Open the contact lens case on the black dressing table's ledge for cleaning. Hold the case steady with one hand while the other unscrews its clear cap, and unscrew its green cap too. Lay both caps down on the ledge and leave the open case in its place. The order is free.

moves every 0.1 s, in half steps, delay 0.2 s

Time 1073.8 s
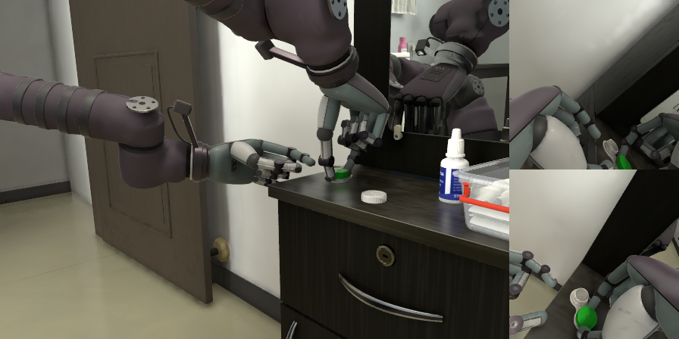C512 R531538417491599510573500568012t514523639i515562640m507538566r491537557l477536552e452462331 L518538428586512450450499413018t515482639i515435641m507465580r491468570l478468563e370506428

R500496500500452500500 L499496501499508499500
R500498500500452500500 L499496501500508500500
R500498500501450501500 L499498501500508500500
R499498501501450501500 L500498500500506500500
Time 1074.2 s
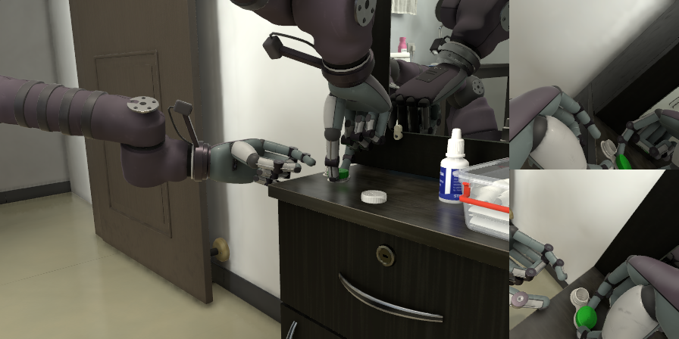C512 R531538417489599506550500587012t514523639i515562640m507538566r491537557l477536552e460469329 L518538429584512447446500416018t515482639i515435641m507465580r491468570l478468563e370508430

R499496501501450501500 L499498499500506500500
R500496500500450500500 L499498499499506499500
R500498500500452500500 L499498501500506500500
R499498501500452500500 L499498501500506500500
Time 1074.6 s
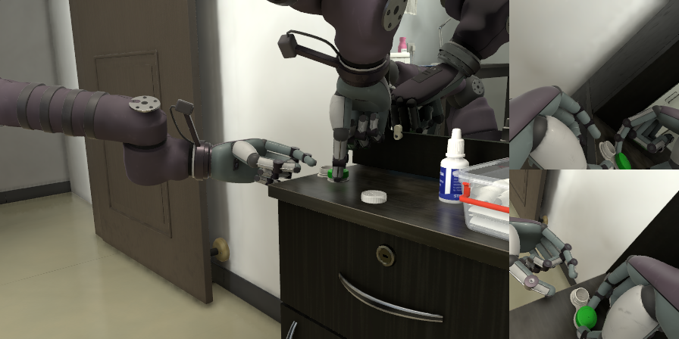C512 R531538417487599503524500597012t514523639i515562640m507538566r491537557l477536552e466477331 L518538428582512443443500418018t515482639i515435641m507465580r491468570l478468563e370510430

R499498501500452500500 L500498500500506500500
R497498500500458500500 L499498499500506500500
R497498500500468500500
R497498497500480500500 L497496500501504499500
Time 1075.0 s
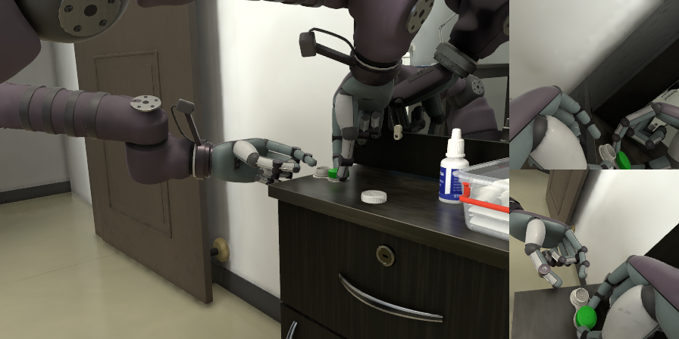C512 R531538417487599500500500600012t514523639i515562640m507538566r491537557l477536552e469484335 L518538429580512441441499419018t515482639i515435641m507465580r491468570l478468563e370511430

hold
hold
hold
hold
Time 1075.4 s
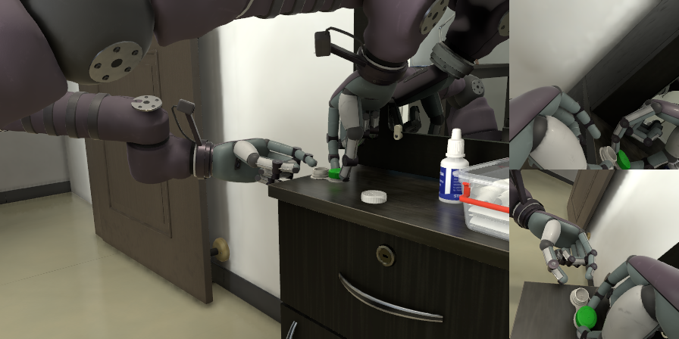C512 R531538417487599498485500599012t514523639i515562640m507538566r491537557l477536552e470490342 L518538428578512439439500421018t515482639i515435641m507465580r491468570l478468563e370512431

hold
hold
R496498499
R494498500
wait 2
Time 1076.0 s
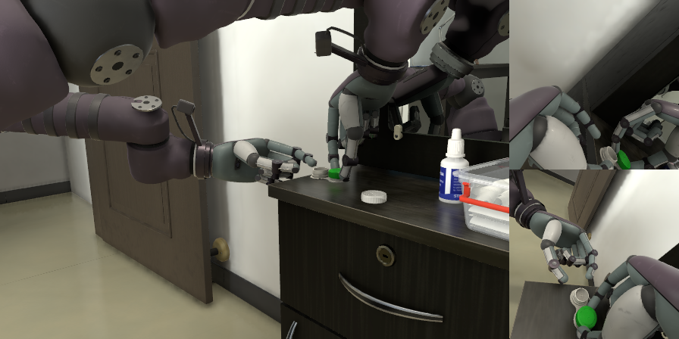C512 R531538417487599498485500599012t514523639i515562640m507538566r491537557l477536552e470490341 L518538429578512439439500421018t515482639i515435641m507465580r491468570l478468563e370512431

hold
Rt501512498i501488496
Rt500504499i500496499
Rt500499500i500501500
Rt500497500i500503500
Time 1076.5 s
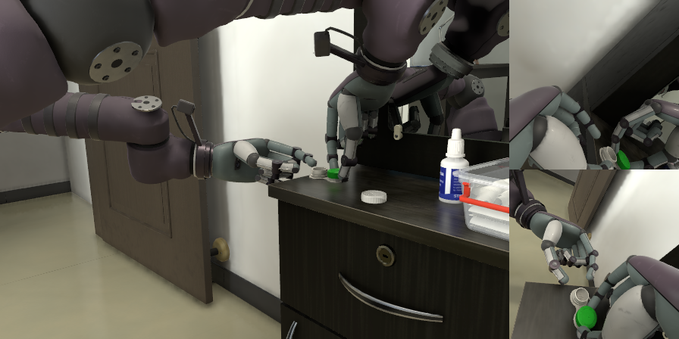C512 R531538417487599498485500599013t514522639i514562640m507538566r491537557l477536552e470490341 L518538429578512439439500421018t515482639i515435641m507465580r491468570l478468563e370512431

Rt500497500i500504500
hold
Rt500498500m500499503r500499502l500499502
Ri501500500m500498508r500497507l501497506
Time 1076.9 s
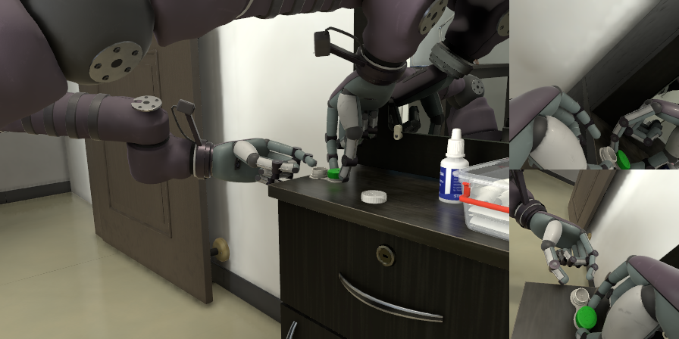C512 R531538417487599498485500599018t514519639i514565640m507538566r491537557l477536552e470490341 L518538429578512439439500421018t515482639i515435641m507465580r491468570l478468563e370512431

Rt501499500m500497509r500497509l501497507
Rm500498509r500497508l501497507
R499498499500502500500m500499506r500499506
R497498500500512500500m500500504r500499504l500499503
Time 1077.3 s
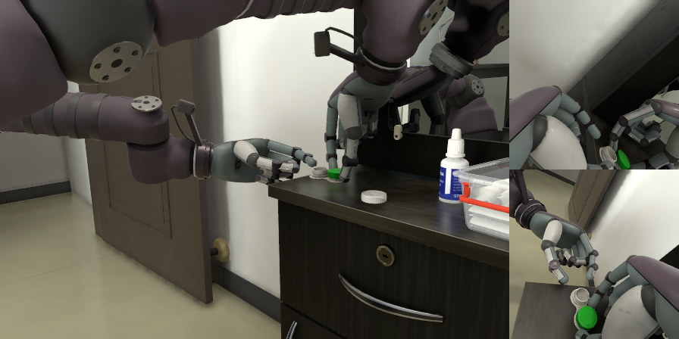C512 R531538417487599498485500599018t514518639i515566641m507536573r491534563l478533557e470490341 L518538429578512439439500421018t515482639i515435641m507465580r491468570l478468563e370512431

R496498499500524500500
R494496497500538500500m500500501
R496498496500546500500
R497498497500550500500m500500501
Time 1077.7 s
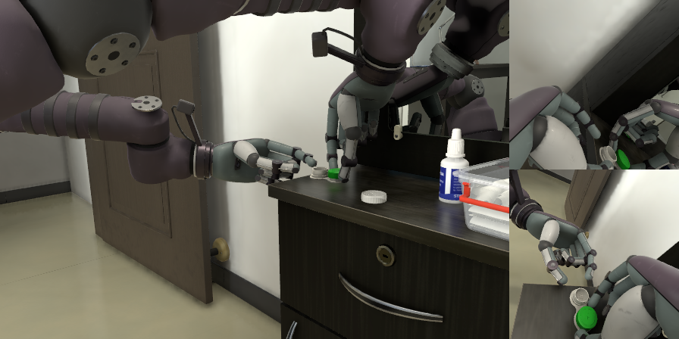C512 R531538417487599499493500600018t515518639i515566641m507535579r491532570l478531562e469485337 L518538429578512439439500421018t515482639i515435641m507465580r491468570l478468563e370512431

R497498497501552499500
R497498497501552499500
R497498497501552499500
R498498496500552500500 L500498497
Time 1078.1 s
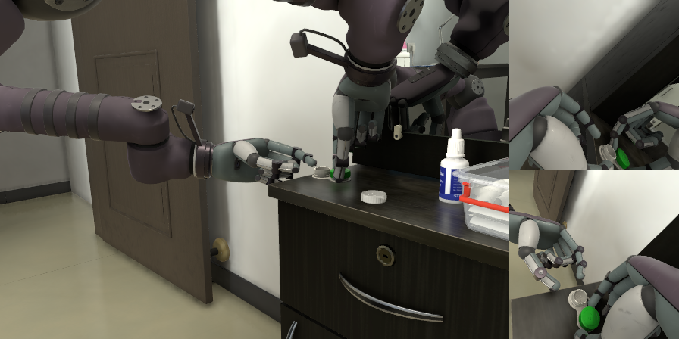C512 R531538417487599503520500598018t515518639i515566641m507535580r491532570l478531562e465475330 L518538429578512439439500421018t515482639i515435641m507465580r491468570l478468563e370513431

R497496497500552500500 L504498496
R497496497500552500500 L508498491
R497496497501552499500 L511500488
R497496497501552499500 L511500485
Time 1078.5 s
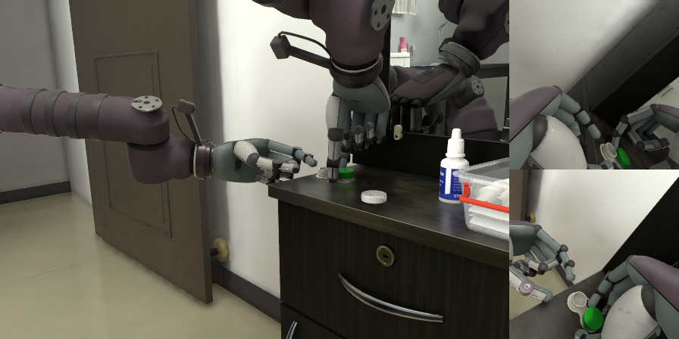C512 R531538417487599506544500590018t515518639i515566641m507535580r491532570l478531562e460469329 L518538428578512439439500421018t515482639i515435641m507465580r491468570l478468563e370513431

R497496497501552499500 L512500487
R497496500500552500500 L511500488
R497496500499552499500e459476527 L511500488
R497498500499552499500 L511500488
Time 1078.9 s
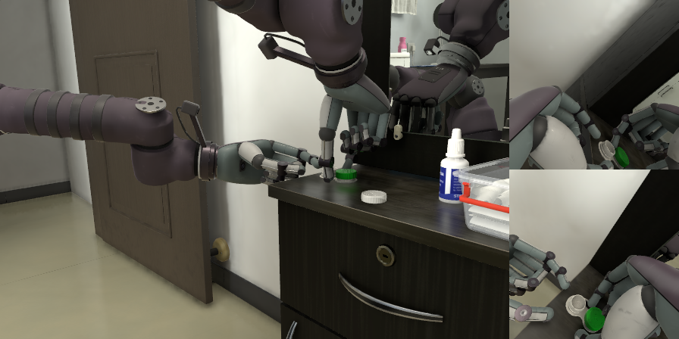C512 R531538417490599510568500573018t515518639i515566641m507535580r491532570l478531562e453463330 L520539426578512439439500421018t515482639i515435641m507465580r491468570l478468563e372513429

R496498499500552497500 L511498488
R497498497501546499500 L508498491
R496496499501538499500 L505498494
R499496499500526500500 L503498494
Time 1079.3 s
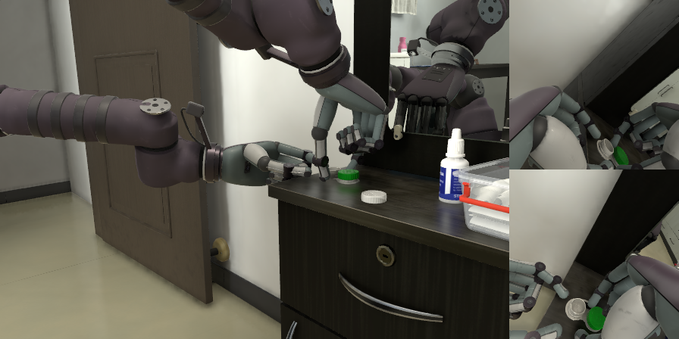C512 R531538417494599512588500548018t515518639i515566641m507535580r491532570l478531562e445458336 L523539424578512439439500421018t515482639i515435641m507465580r491468570l478468563e375513427

hold
hold
Lt500494500i500507500
Lt500488500i500512500
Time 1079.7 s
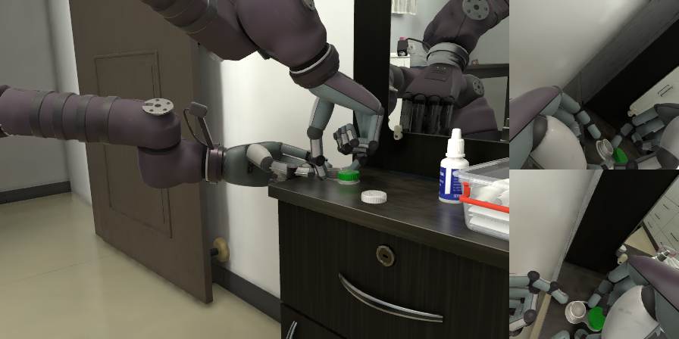C512 R531538417495599513594500535018t515518639i515566641m507535580r491532570l478531562e442457338 L523539424578512439439500421018t515482639i515435641m507465580r491468570l478468563e375513426

Lt500488500
Lt501494499i501506498m500500499r500500499l500500499
Lt500498500i500502499m499500500r500500499
Lt500496499i500507498m500500499
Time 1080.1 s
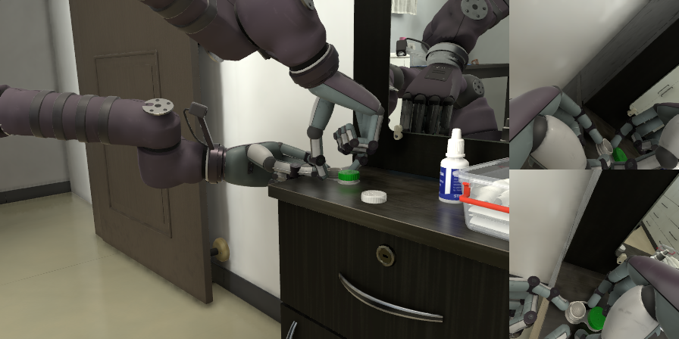C512 R531538417495599513594500534018t515518639i515566641m507535580r491532570l478531562e442457339 L523539424578512439439500421001t515471639i515445641m507465580r491468570l478468563e375513426

Lt501488497i502515495m500500496r500499497l500499497
Lt500497499i500502499m501500500r500500501l501500500
Lt500503501i499494502m500500502l500500501
Lm500500503
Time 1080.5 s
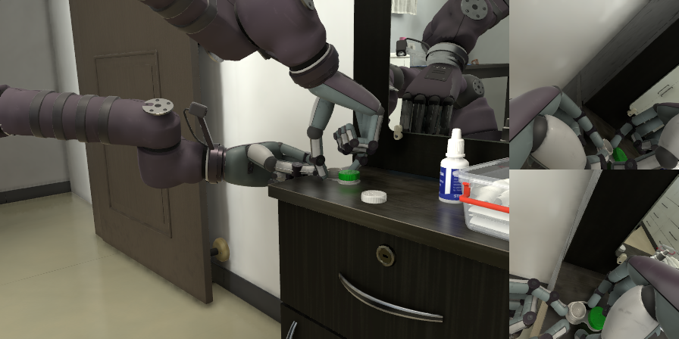C512 R531538417495599513594500534018t515518639i515566641m507535580r491532570l478531562e442457339 L523539424578512439439500421000t516465638i517454638m507465577r491468568l478468561e375513426

hold
hold
hold
hold
hold
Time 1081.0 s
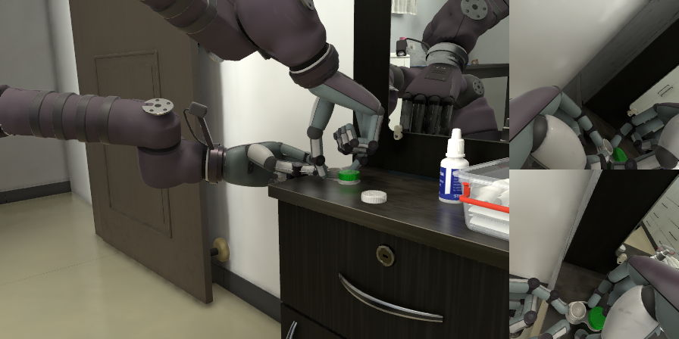C512 R531538417495599513594500534018t515518639i515566641m507535580r491532570l478531562e442457339 L523539424578512439439500421000t515469639i515447640m507465580r491468570l478468563e375513426

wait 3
R497486500 L496498502
R497476500 Lt500507500i500493500
R499466499501502499500 L494496503t500515500i500485500
R500466497501506499500 L494496503
R503476494500512497500 L494496503t500508500
R505484491500516497500
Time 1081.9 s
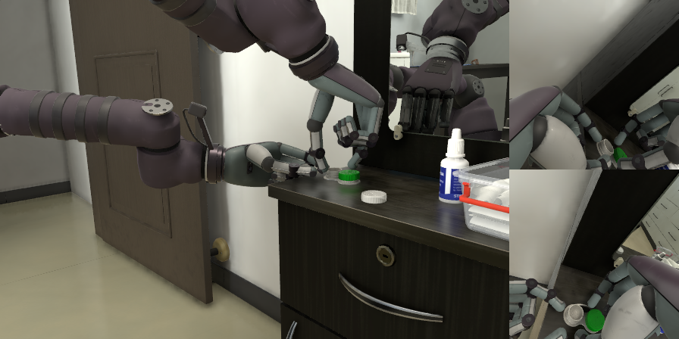C512 R531535417496599513594500534018t515518639i515566641m507535580r491532570l478531562e442457338 L523539424578512439439500421013t515479639i515437640m507465580r491468570l478468563e375513426

R505494488500520497500
R505496488501520496500
R507498490501520496500
R507496490501518496500
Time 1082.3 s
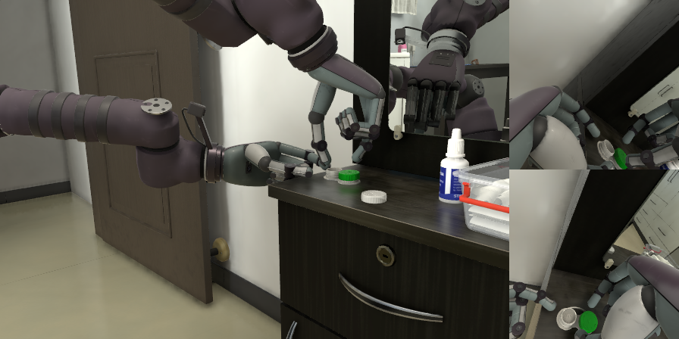C512 R532533415498599514597498526018t515518639i515566641m507535580r491532570l478531562e440456339 L523539424578512439439500421020t515484639i515432640m507465580r491468570l478468563e375513427

R505496491501516496500
R504498493500514497500
hold
hold
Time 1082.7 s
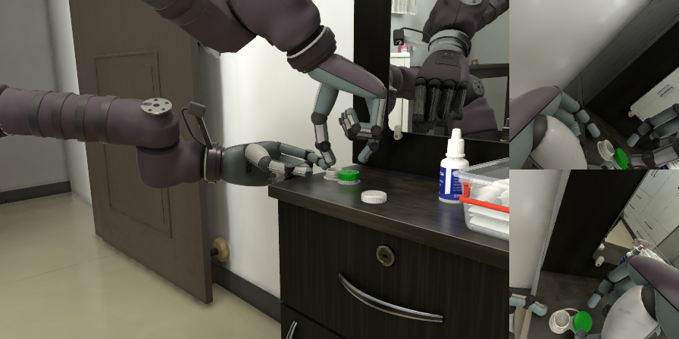C512 R533532414502599514599496515018t515518639i515566641m507535580r491532570l478531562e438455341 L523539424578512439439500421020t515484639i515432640m507465580r491468570l478468563e375513427

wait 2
R499498499
R500500500500498500500 L500498497t500495500i500504499m500500499r500500499l500500499
R501504499500496500500 Lt500498500i500502500l500501500
R503506500500494500500 L501498496t500495499i500504499l500500499
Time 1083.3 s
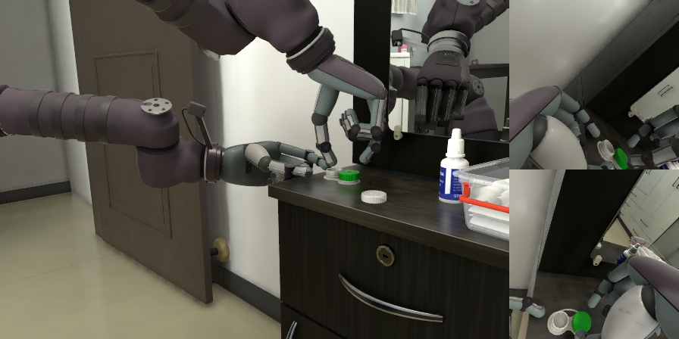C512 R534533414502599514599496513018t515518639i515566641m507535580r491532570l478531562e437455341 L523539424578512439439500421020t515483639i515432640m507465580r491468570l478468563e375513427

R501510499500494500500 L501498496t500501500i500498501l500500501
R500512500 Li500500501m500500501r500500501
R500516500 Li500499501
R499516501501498499500
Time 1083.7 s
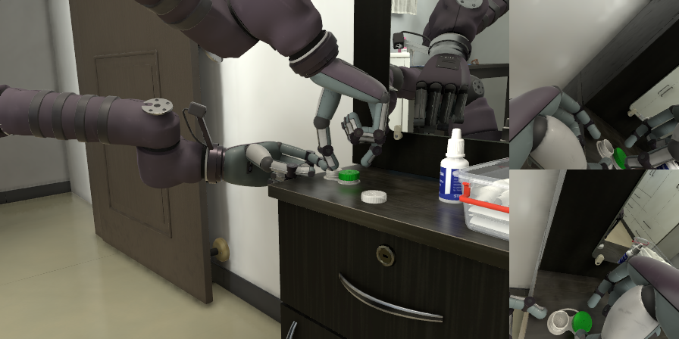C512 R534534414502599514599496516018t515518639i515566641m507535580r491532570l478531562e438456341 L523539424578512439439500421015t515480639i515435640m507465579r491468570l478468562e375513426

R499516499
R499512499
hold
hold
